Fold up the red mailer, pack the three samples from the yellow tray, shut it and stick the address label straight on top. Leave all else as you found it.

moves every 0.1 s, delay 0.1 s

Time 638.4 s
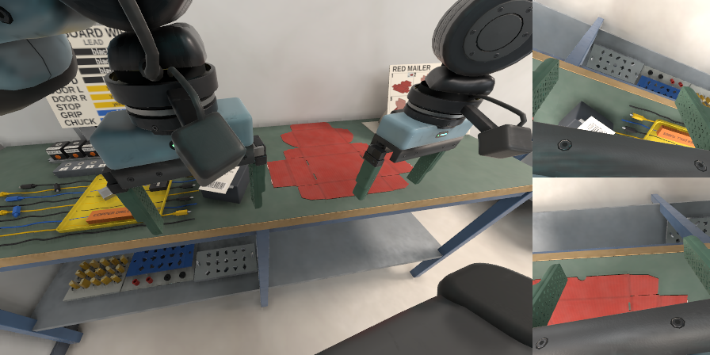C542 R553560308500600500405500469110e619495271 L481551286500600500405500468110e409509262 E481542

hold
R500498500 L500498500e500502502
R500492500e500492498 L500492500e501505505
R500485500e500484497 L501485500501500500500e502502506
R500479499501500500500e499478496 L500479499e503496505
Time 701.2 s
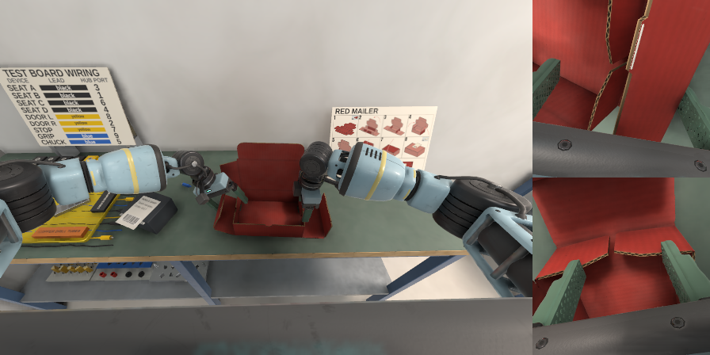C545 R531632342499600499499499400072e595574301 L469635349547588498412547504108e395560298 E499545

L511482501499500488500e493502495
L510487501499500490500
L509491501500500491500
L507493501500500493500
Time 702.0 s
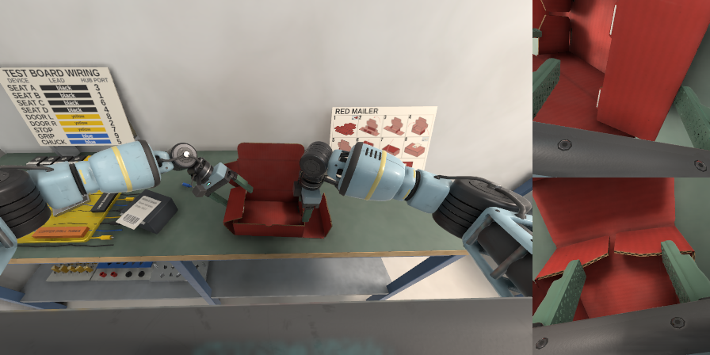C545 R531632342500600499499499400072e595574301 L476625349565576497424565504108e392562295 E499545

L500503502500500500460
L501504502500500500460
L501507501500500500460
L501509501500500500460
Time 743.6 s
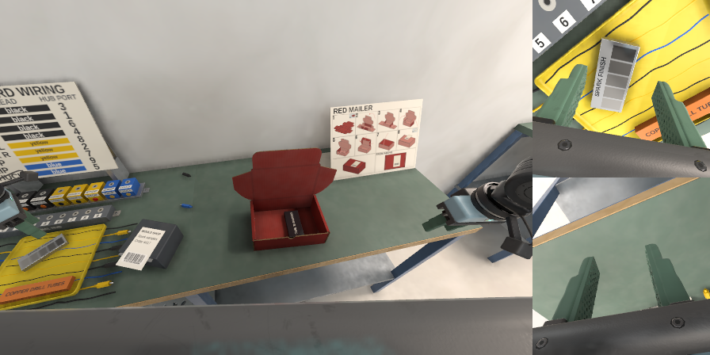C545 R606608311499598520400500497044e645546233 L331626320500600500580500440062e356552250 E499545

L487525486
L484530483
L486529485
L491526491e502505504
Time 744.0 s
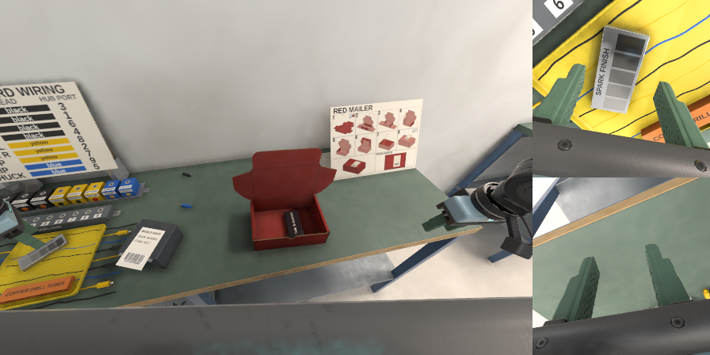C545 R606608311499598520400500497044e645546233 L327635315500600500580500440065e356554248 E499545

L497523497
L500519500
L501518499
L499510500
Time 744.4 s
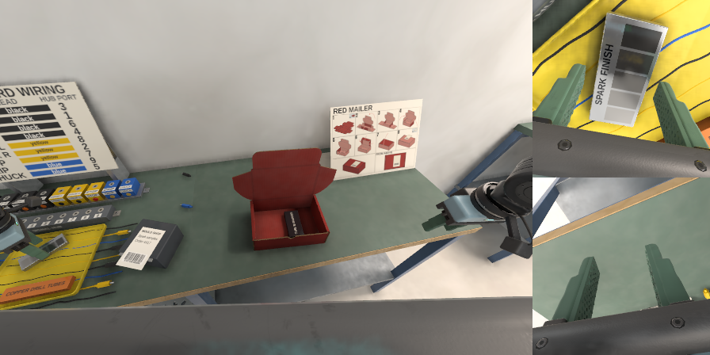C545 R606608311499598520400500497044e645547233 L324645312500600500580500440065e357557251 E499545

L500503500
hold
hold
L500500500500500500460
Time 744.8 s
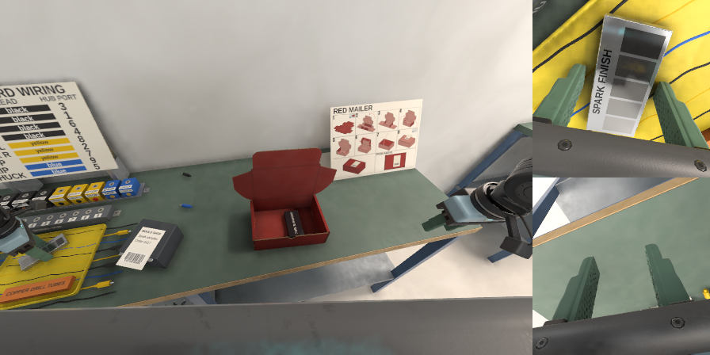C545 R606608311499598520400500497044e645547233 L324648312500600500580500440065e358559252 E499545

L500500500500500500460
L500500500500500500460
L500500500500500500490
L500497500500500500490
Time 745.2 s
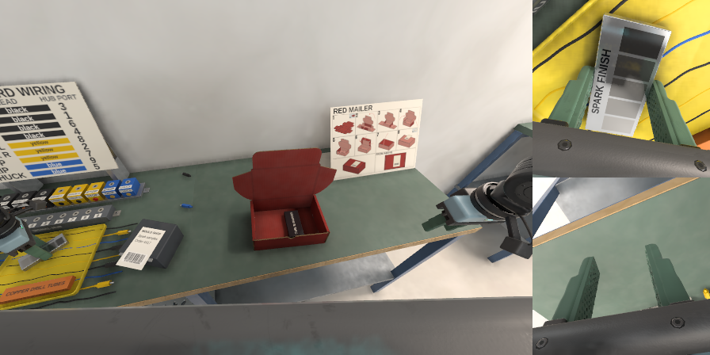C545 R606608311499598520400500497044e645547233 L324648312500600500580500440050e358559252 E499545

L500485500500500500490
L502470501500501500500
L514461502500505500500
L528458503500509500500
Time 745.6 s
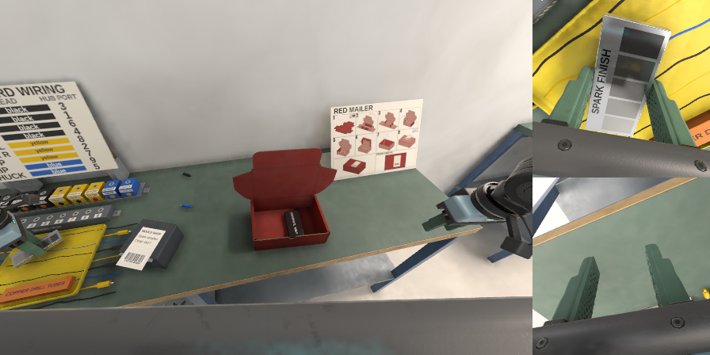C545 R607608311499598520400500497044e646546233 L326640312500600500579500438050e357556249 E499545

L541460505500513500500
L551466506500517500500
L558475507500522500500
L561483508500525500500
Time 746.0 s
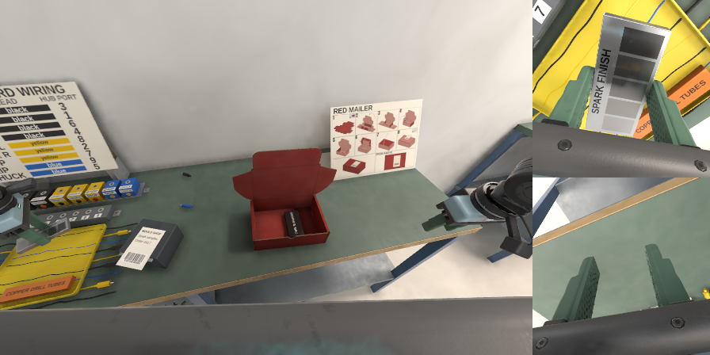C545 R607608311499598520400500497044e645547233 L345624315499600500563501422050e354551241 E499545

L564491508500528499500
L565496508500530499500e503497515
L565499508499530500500
L564498508500530500500
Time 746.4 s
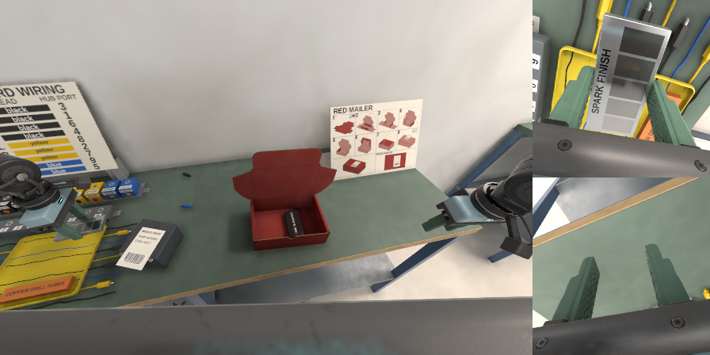C545 R607608311499598520400500497044e645546233 L372621318500600500525500403050e355550244 E499545

L564499507500531500500
L564499508500530499500
L564499508499530499500
L564499507500530500500e520499540
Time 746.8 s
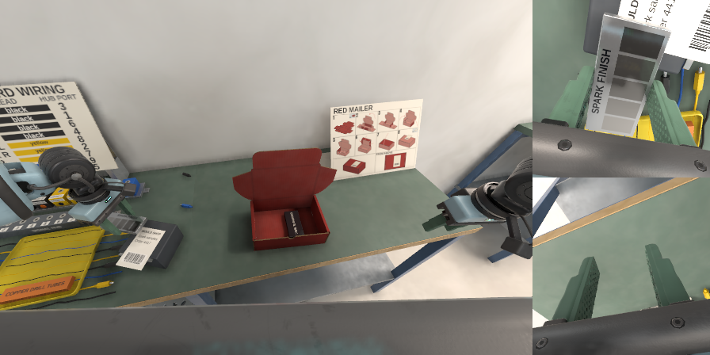C545 R607608311499598520400500497044e645546233 L400621322500600500479500402050e359551257 E499545

L564498507500530500500e524498542
L564497508500530500500e528499543
L564499507500530500500e532501543
L564498507500529500500e536501541
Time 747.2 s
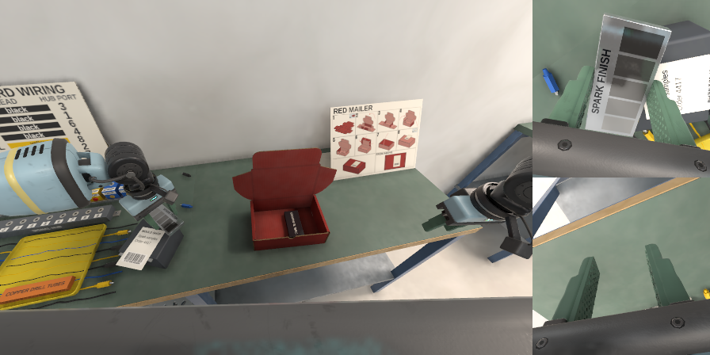C545 R606608311499598520400500497044e645547233 L428622325499600500437500422050e369551275 E499545

L564498505500528499500e540501539
L564498503500527499500e543501536
L564499500500526500500e546501533
L564498499500524500500e549501530
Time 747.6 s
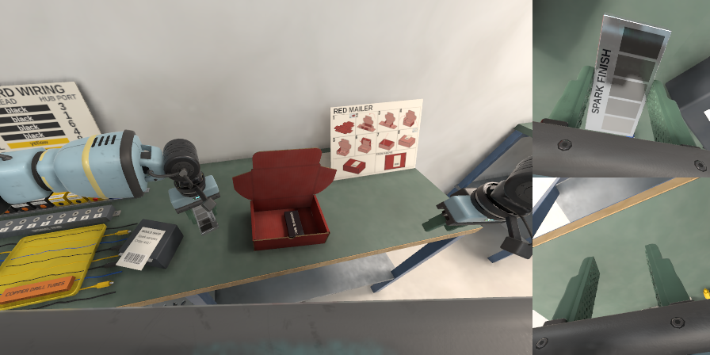C545 R606608311499598520400500497044e645547233 L457621327500600500411500455050e387551292 E499545

L563499500500521500500e552502526
L563500502500518499500e555504522
L562500509501512499500e557504518
L559502515501507500500e558505514
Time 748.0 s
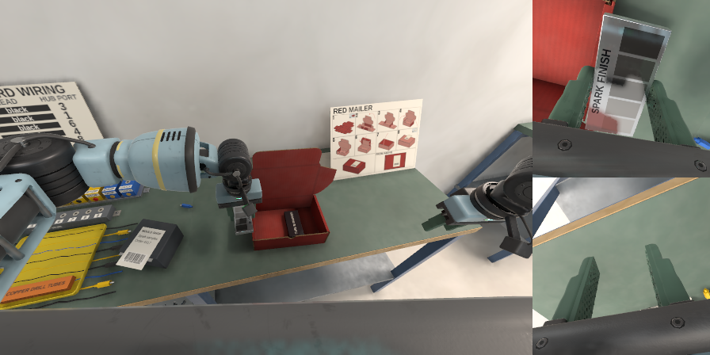C545 R606608311499598520400500497044e645547233 L484622329500600500401500484050e410553304 E499545

L549503515e551505508
L537502513e539504504
L519500508e520502501
Le505501500
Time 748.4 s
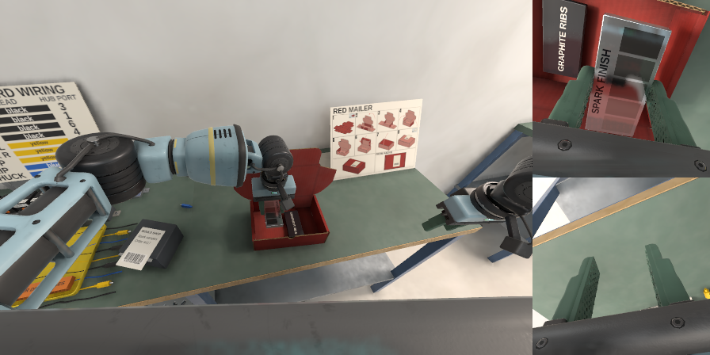C545 R606608311499598520400500497044e645546233 L504624334499600500401499489050e432555308 E499545

L498497502
hold
L500501500
L500511500
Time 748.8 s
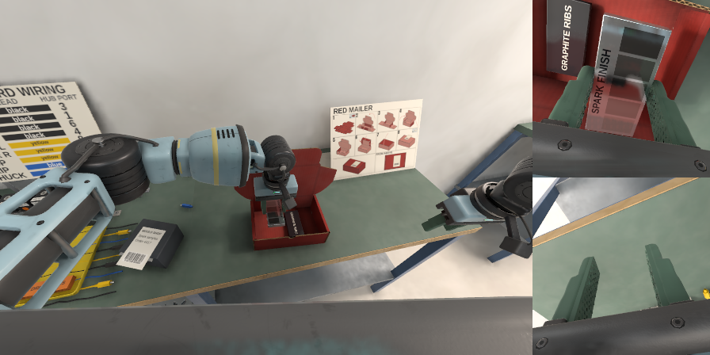C545 R607608311499598520400500497044e645547233 L504624335500600500401500488050e434555308 E499545

L500524500500501500500
L501531500
L501531501
L500531500
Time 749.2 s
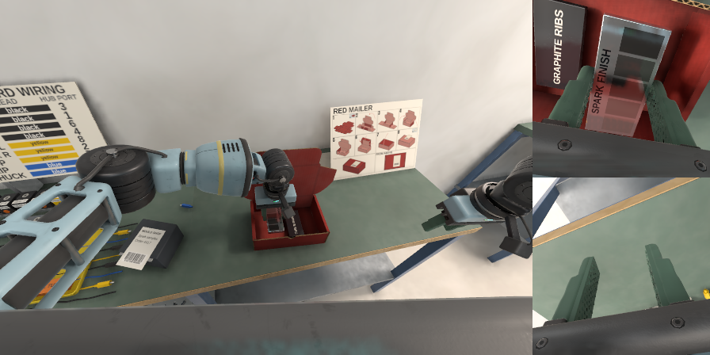C545 R606608311499598520400500497044e645547233 L505635335500600500401500489050e435561308 E499545

L500530500
L500521500
L500510500
L500505500
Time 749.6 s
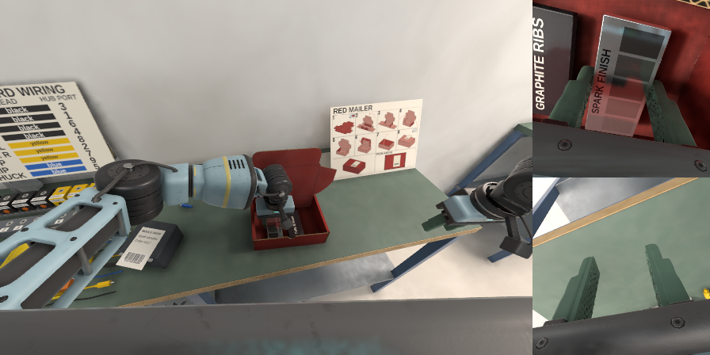C545 R606608311499598520400500497044e645547233 L504646335499600500401500489050e437568306 E499545

L500504499
L500502499
L500499500
hold
hold
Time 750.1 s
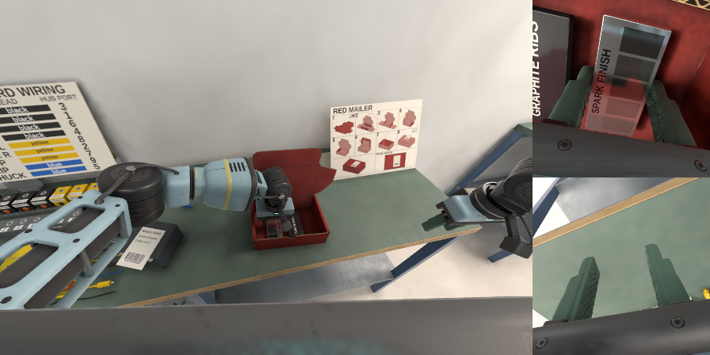C545 R606608311499598520400500497044e645547233 L504648335500600500401500489050e438569306 E499545

L500500500500500500512
hold
hold
hold
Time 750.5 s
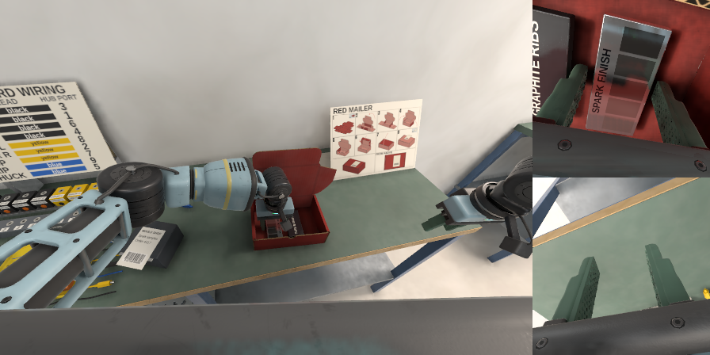C545 R606608311499598520400500497044e645547234 L504648335500600500401500489062e438569306 E499545

L500490500
L500470500
L496454499500499500500
L490447496500498500500
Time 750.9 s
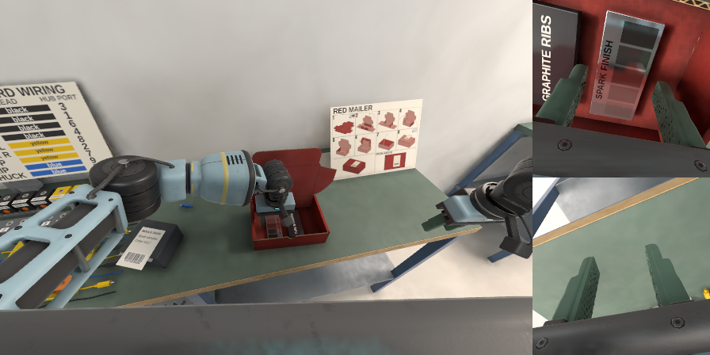C545 R606608311499598520400500497044e645547233 L504640335500600500401500489062e436566307 E499545

L476454491500494500500
L458470484500489500500
L444485480499484500500
L439493481499481500500e440490485
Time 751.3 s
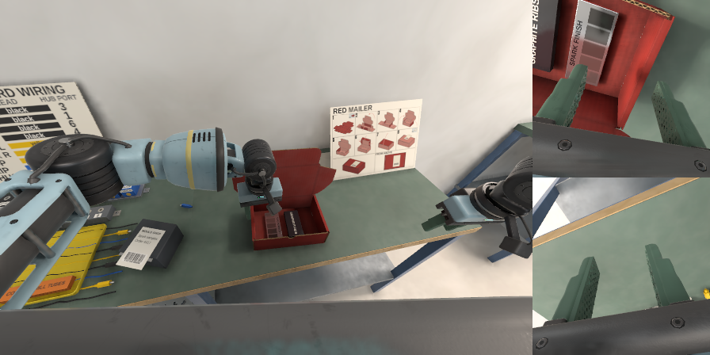C545 R606608311499598520400499497044e645547234 L491623330500600501403500477062e422555307 E499545

L439498482499479500500
L439500483499477500500
L438500483499476501500
L438501483499476501500
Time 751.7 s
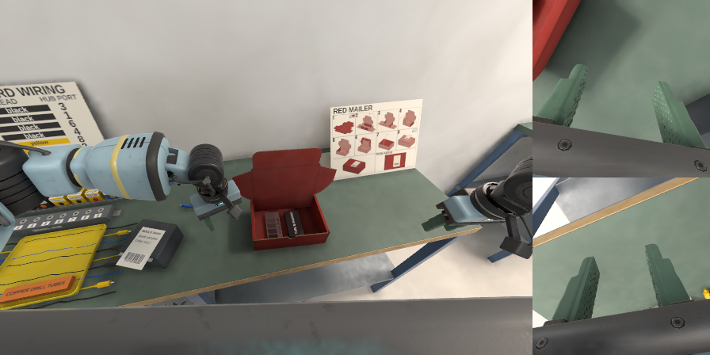C545 R606608311499598520400499497044e645547233 L464621322501600500415501447062e396552299 E499545

L439501483500477500500
L440501482500477500500
L439500481499477500500e457496451
L439500481499477501500e462495448
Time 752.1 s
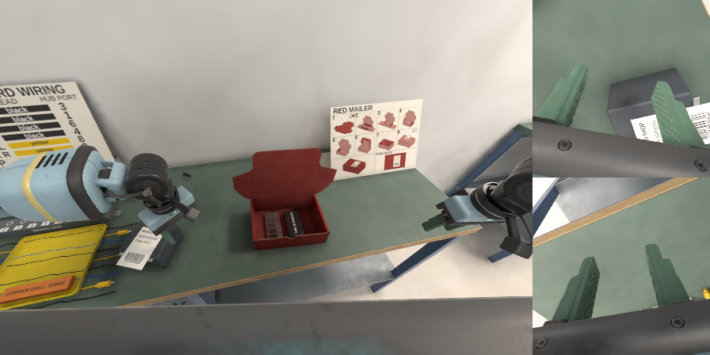C545 R606608311499598520400499497044e645547233 L438622314501600501439501420062e374552281 E499545

L441500481500477501500e467497446
L440501481500477500500e472498443
L440501481499478500500
L440499482500478500500
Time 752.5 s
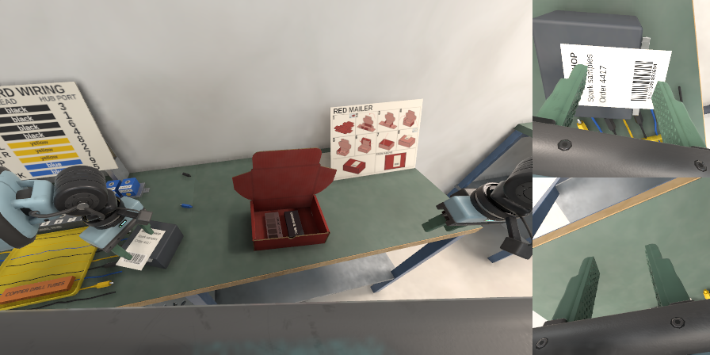C545 R606608311499598520400499497044e645547233 L411622305501600500471500404062e358550256 E499545

L440500482500479501500
L440500482500480501500
L440501481500481500500
L440501482500483500500
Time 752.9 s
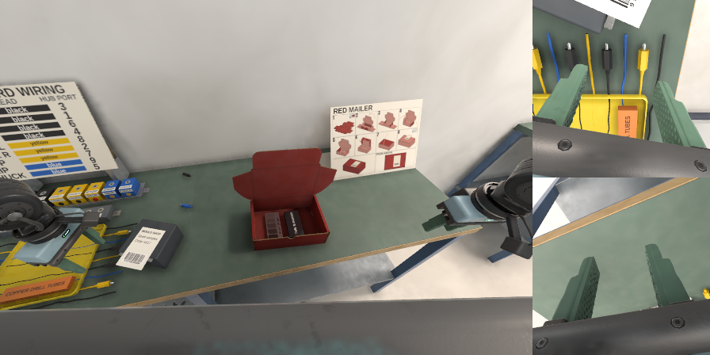C545 R606608311499598520400499497044e645546233 L385622297500600500502500400062e353550232 E499545

L441503482499487500500
L442508482499492501500e502501473
L448510484500496501500e502502479
L458509487e502502485
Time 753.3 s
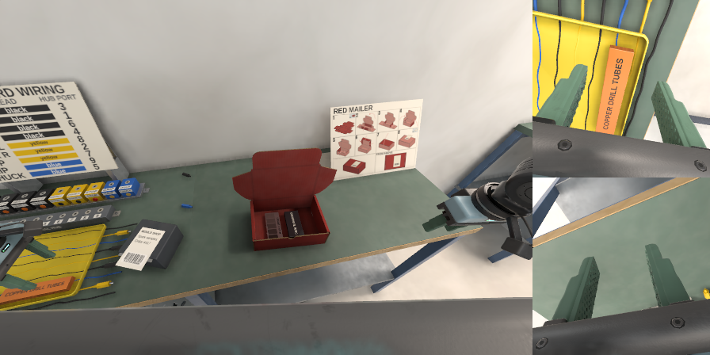C545 R606608311499598520400499497044e645546233 L359624289500600500519500402062e353549216 E499545

L472505492
L488505495
hold
hold
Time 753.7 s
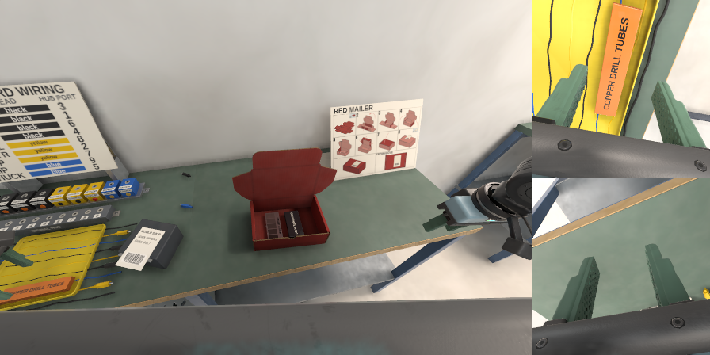C545 R607607311499598520400500497044e645546233 L349626285500600500519500402062e354550212 E499545

hold
hold
L494513501500499500484
L489527502
L487532502
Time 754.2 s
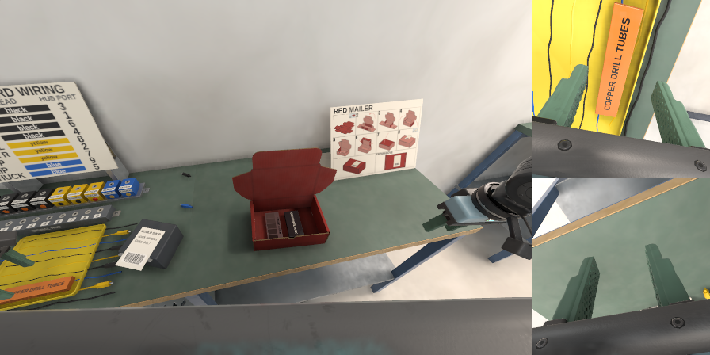C545 R606608311499598520400500497044e645546233 L348628286500600500520500402054e353550213 E499545

L489529502
L494525500
L498520500
L500517500
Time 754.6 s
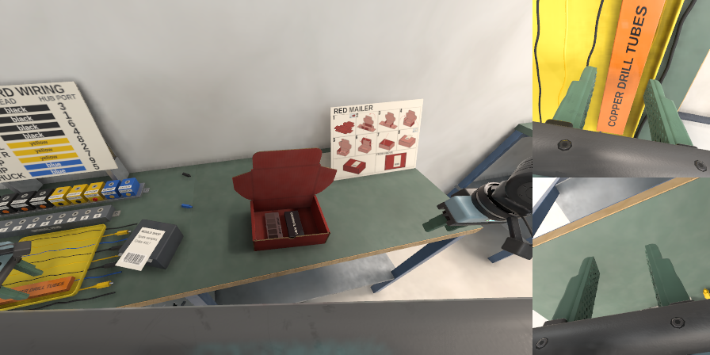C545 R606608311499598520400500497044e645546233 L344641286500600500520500402046e353550219 E499545

L500515500
L500510500
hold
hold
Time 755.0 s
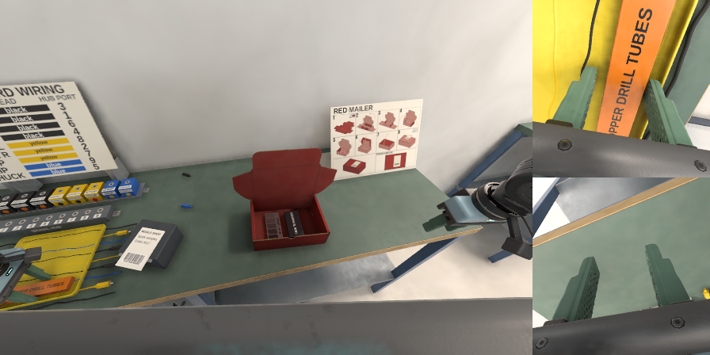C545 R606608311499598520400500497044e645546233 L344647286500600500520500402046e353551222 E499545

hold
hold
L499500500500500500460
L500500500500500500460
L500500500500500500460
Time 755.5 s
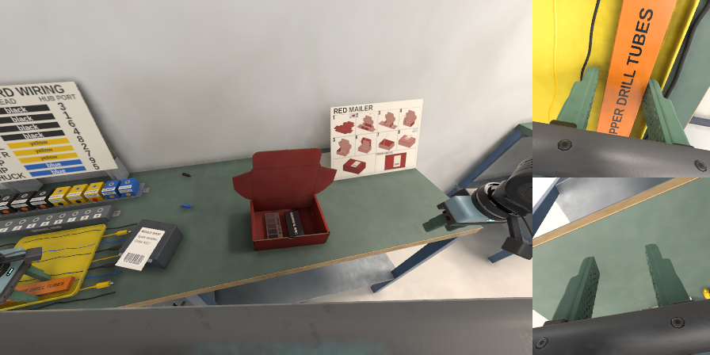C545 R606608311499598520400500497044e645546233 L344647286500600500520500402035e353551222 E499545

L500500500500500500490
L500497500500500500490
L500485500500500500490
L502472501
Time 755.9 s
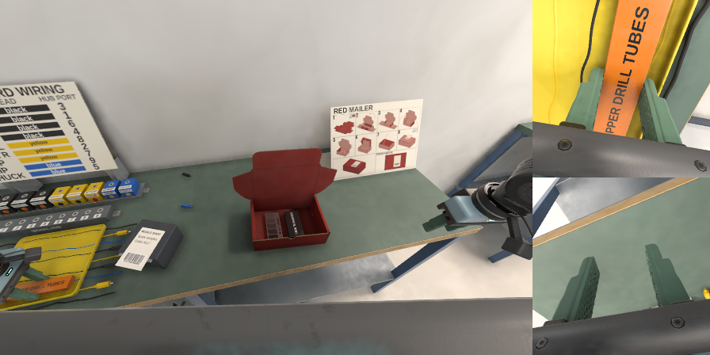C545 R607608311499598520400500497044e645546233 L344646286500600500520500402033e353551222 E499545

L513464503
L525463506
L538465510
L548468513500501500500
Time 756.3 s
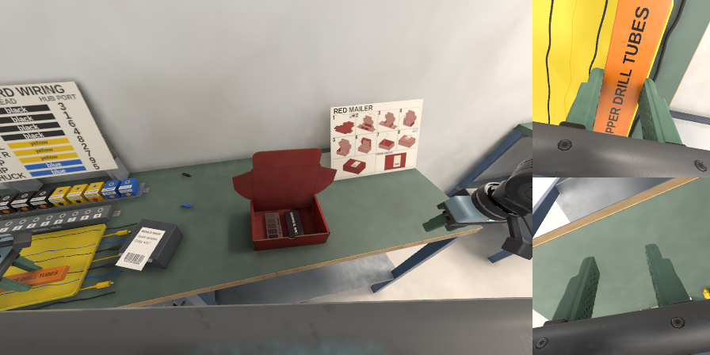C545 R607608311499598520400500497044e645546233 L351631288500600500520501402033e353549216 E499545

L554475515
L558484516499501499500
L560492516499502499500
L560497517
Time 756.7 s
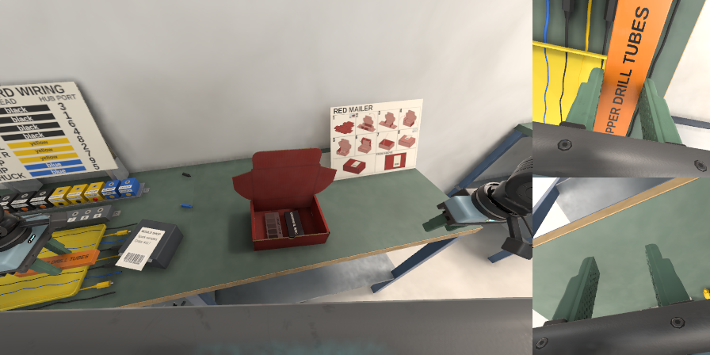C545 R606608311499598520400500497044e645546233 L372622294500600500519500402033e352549222 E499545

L560500517500501500500e503501545
L560500516500501500500
L560499517501501500500
L561501515500501499500
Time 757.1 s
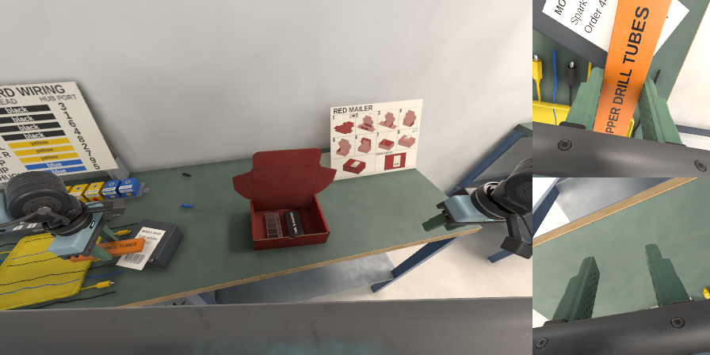C545 R607608311499598520400500497044e645547233 L402621303499600500517500401033e354550242 E499545

L560500516500502499500
L560500516e527500557
L561500516500501500500e533500556
L561499516500501500500e538501553
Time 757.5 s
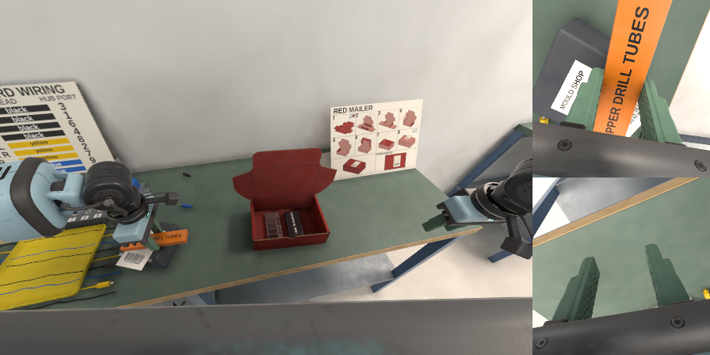C545 R606608311499598520400500497044e645546233 L429622310500600500515500401033e364551267 E499545

L560499516e542502548
L560501516500502499500e545504545
L561499516e548503541
L561499515e551503536
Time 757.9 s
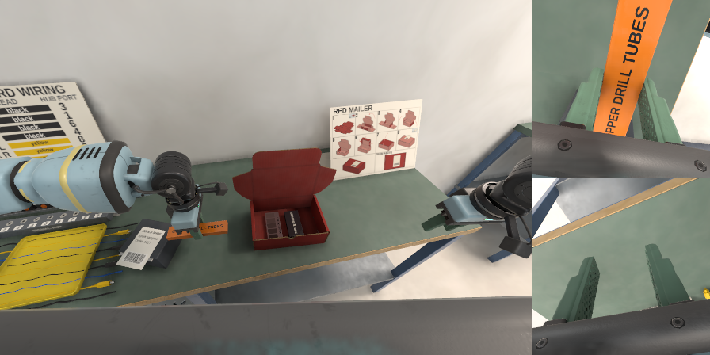C545 R606608311499598520400500497044e645547233 L455622317500600499513499401033e382552289 E499545

L561498514501501500500
L561500513
L561501513
L560501514500501499500
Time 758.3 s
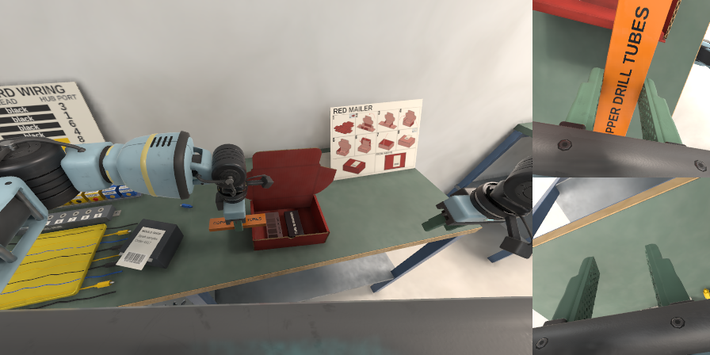C545 R606608311499598520400500497044e645547233 L482622323499600500512500401033e406553303 E499545

L560502517
L557504519
L547504517
L534503513
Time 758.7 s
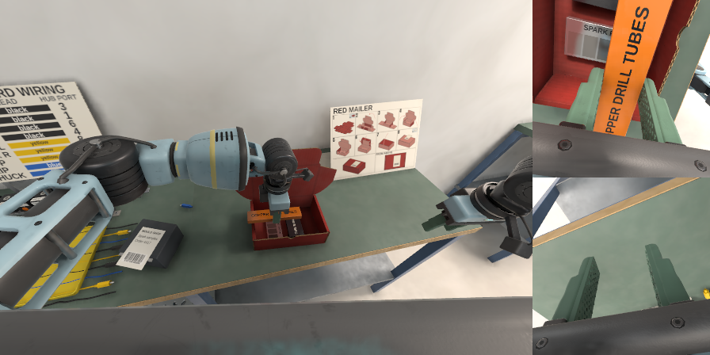C545 R606608311499598520400500497044e645547233 L508623331500600499511499401033e432556308 E499545

L518502508
hold
hold
hold
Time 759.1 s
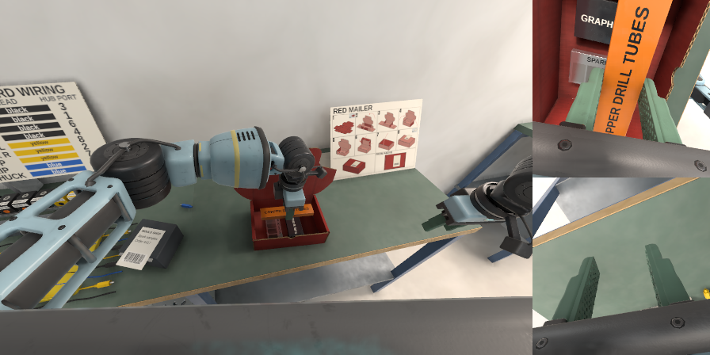C545 R606608311499598520400500497044e645547233 L515624333500600500511500401033e443557308 E499545

hold
hold
L500516501
L500533501
L500542500500501500500
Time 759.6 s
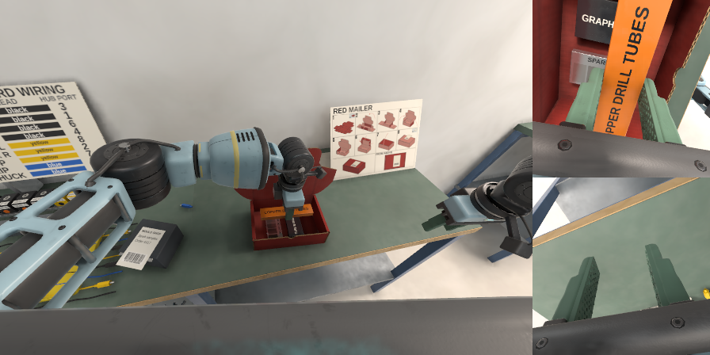C545 R606608311499598520400500497044e645547233 L514626334500600500511500401033e443559308 E499545

L501539500
L500527500
L500513500
L500506500
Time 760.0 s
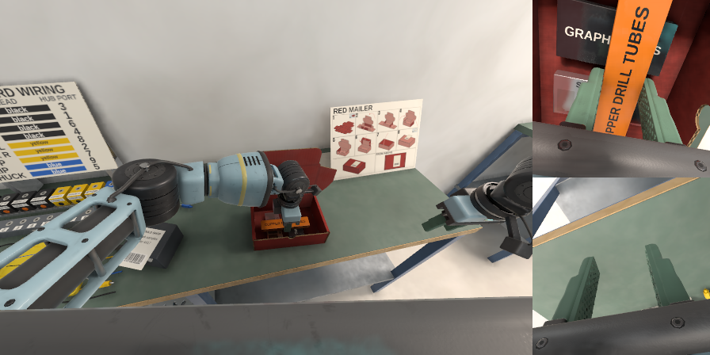C545 R606608311499598520400500497044e645547233 L515642333500600500510500401033e446567306 E499545

L500505500
L500503500
hold
hold
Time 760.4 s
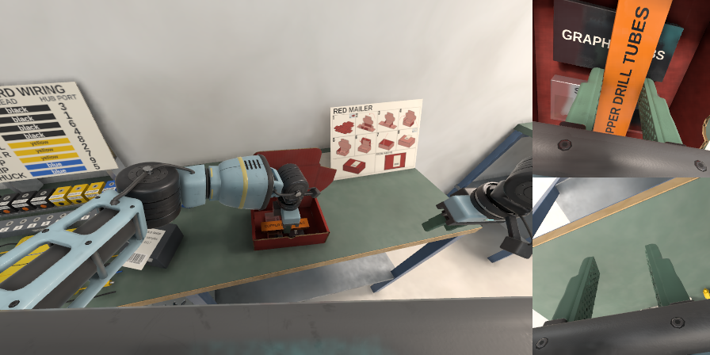C545 R606608311499598520400500497044e645547233 L515644334500600500510500401033e446569306 E499545

R500500500500500500503 L500501500500500500514
hold
hold
hold
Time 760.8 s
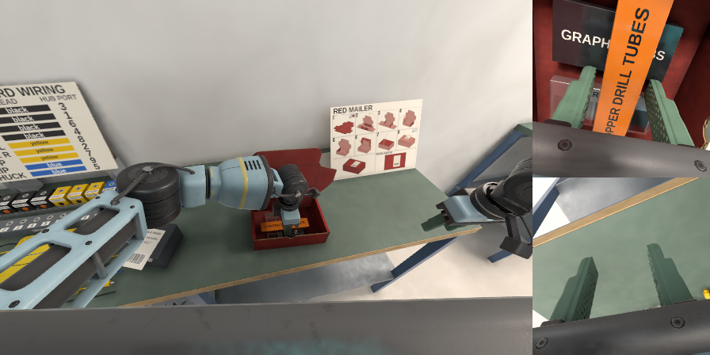C545 R606608311499598520400500497047e645547233 L515645334500600500510500401047e446569306 E499545

R498499500500497500500 L500492500
R496497500499490500500 L500480500
R493496501499485500500 L500469500
R492496501499483501500 L500465500
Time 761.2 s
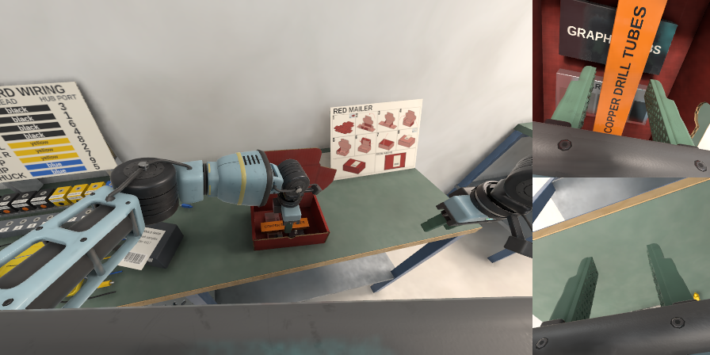C545 R605607311497598519401499487047e645547234 L515639334500600500510500401047e445566306 E499545

R492496501499483501500 L497463499
R492495500499483501500 L493463498
R492495500499482500500 L487467495500500499500
R492495501499482500500 L479474492500501498500
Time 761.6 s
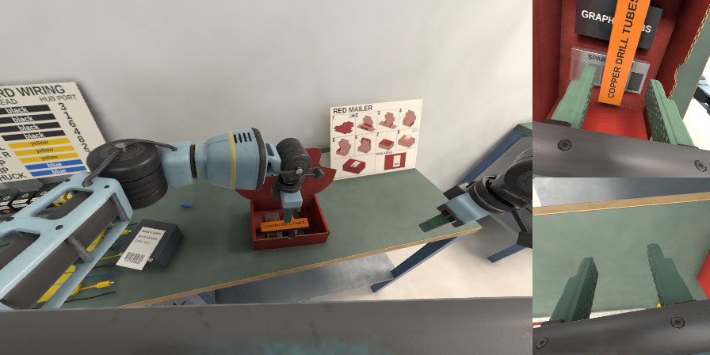C545 R602605311491598516408498462047e645548235 L513623333501600501510500401047e441558308 E499545

R491495501499483501500 L472480490
R491495501500483501500 L468484489499501498500e462488498
R492496500501482502500 L467486488499501497500
R492495500501482502500 L466487488500501498500
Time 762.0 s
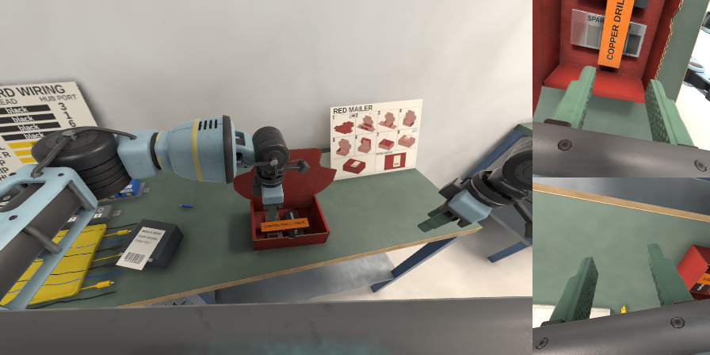C545 R598603312486598512422496438047e645549238 L500614328504600500509500400047e427552308 E499545

R492495500500483501500 L466488487500502498500
R492495501501483501500 L467488487500502497500
R492495501501482502500 L467488488
R492495500501482502500 L467488488499501498500
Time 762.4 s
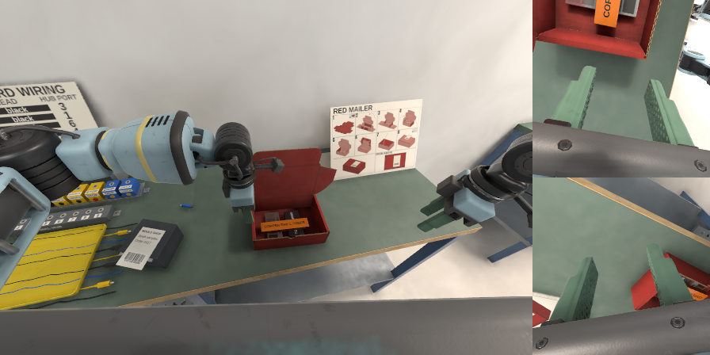C545 R594601312480598509441495419047e645550240 L485608323508600501507500400047e409549304 E499545

R492496500502483502500 L467488488499501497500
R491495501502483503500 L467488488500501498500
R491495501502483503500 L466487487500502498500
R492495500502483503500 L467487488500502498500
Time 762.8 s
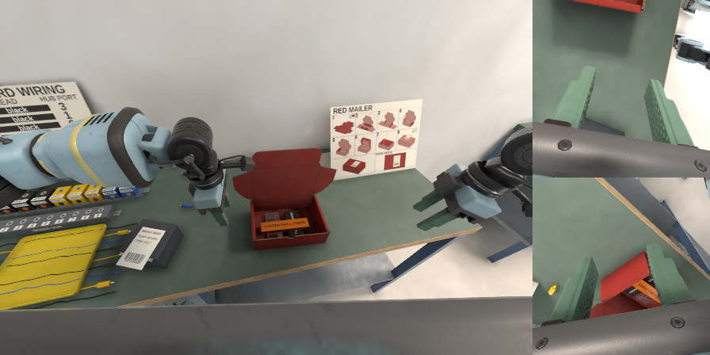C545 R591598312474597505465496406047e644551243 L471603317512599501505500400047e393548297 E499545

R492495500502483503500 L467488488500501498500
R492495501503483503500 L467488488500501498500e469494472
R493496501503484503500 L470489489500501498500e472494473
R494496500502486502500 L476491491499501498500
